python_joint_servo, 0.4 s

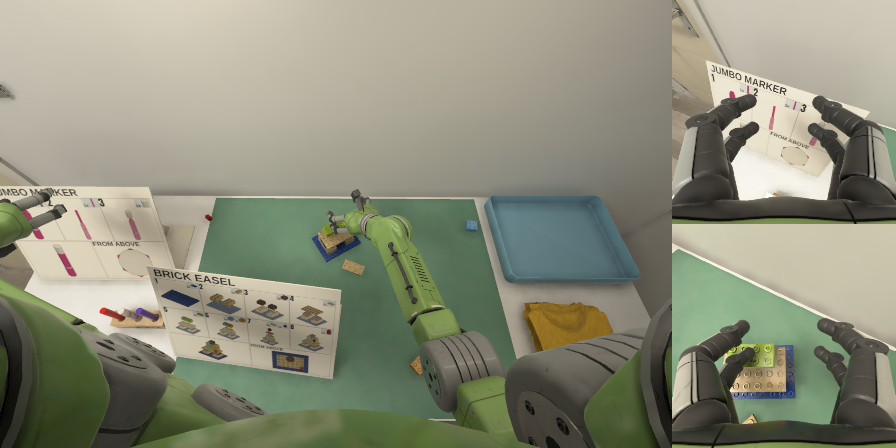R joints -12 -27 65 39 36 -39 65, 582 -27 102, 64 39 -66, 52 -86 0, 75, tips 19 -45 147, 18 45 146, -18 45 147, -18 -45 147. L joints 65 -27 88 49 62 -83 69, 437 621 356, 77 28 -57, 34 -94 0, 62, tips 18 39 147, 18 -39 147, -18 -39 147, -18 39 147. Torso joints 804. Base. Head 0 60. Camera 99 1 872, 50 0 -87, 0 -100 0
right.servo_j([-0.213, -0.472, 1.142, 0.687, 0.629, -0.676, 1.134])
right.gripper.move(0.075)
right.move_thumb(0.019, -0.045, 0.147)
right.move_index(0.018, 0.045, 0.146)
right.move_middle(-0.018, 0.045, 0.147)
right.move_ring(-0.018, -0.045, 0.147)
left.servo_j([1.141, -0.467, 1.534, 0.861, 1.088, -1.452, 1.197])
left.gripper.move(0.062)
left.move_thumb(0.018, 0.039, 0.147)
left.move_index(0.018, -0.039, 0.147)
left.move_middle(-0.018, -0.039, 0.147)
left.move_ring(-0.018, 0.039, 0.147)
torso.move(0.804)
base.move(0.000, 0.000, 0.000)
head.move(0.001, 1.047)

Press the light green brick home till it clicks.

right.servo_j([-0.209, -0.420, 1.051, 0.659, 0.661, -0.610, 1.056])
right.gripper.move(0.074)
right.move_thumb(0.019, -0.046, 0.146)
right.move_index(0.018, 0.046, 0.146)
right.move_middle(-0.018, 0.046, 0.147)
left.servo_j([1.136, -0.462, 1.532, 0.858, 1.082, -1.449, 1.199])
left.move_thumb(0.018, 0.040, 0.147)
